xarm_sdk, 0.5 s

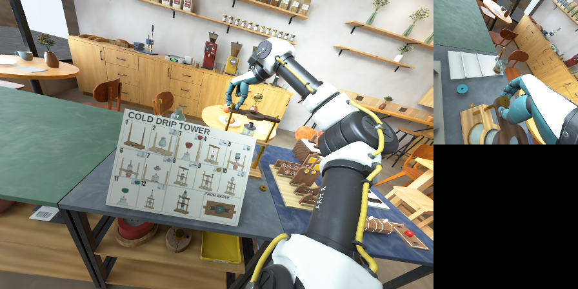R 426 -652 1069, 0 0 -100, 97 -24 0, 22, tips 14 30 124, 24 66 125, 7 67 125, -10 40 59, -21 40 53. Base. Head -57 23. Camera 179 -83 1239, 37 -77 -51, -81 -54 23
arm.set_servo_cartesian([426.4, -651.9, 1068.9, -179.8, -0.2, 76.1])
arm.set_gripper_position(190)
arm.move_thumb(14.4, 29.8, 123.8)
arm.move_index(24.3, 66.1, 125.1)
arm.move_middle(6.6, 66.6, 125.4)
arm.move_ring(-9.9, 40.0, 58.8)
arm.move_little(-21.3, 40.0, 53.4)
base.move(0.0, 0.0, 0.0)
head.move(-57.3, 22.8)

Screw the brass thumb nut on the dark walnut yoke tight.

arm.set_servo_cartesian([426.3, -651.4, 1068.9, -179.7, -0.4, 25.8])
arm.set_gripper_position(56)
arm.move_thumb(17.2, 49.8, 116.8)
arm.move_index(22.3, 55.1, 122.1)
arm.move_middle(5.5, 54.4, 120.3)
arm.move_ring(-9.8, 41.6, 56.0)
arm.move_little(-21.3, 41.2, 52.0)
head.move(-57.2, 22.8)
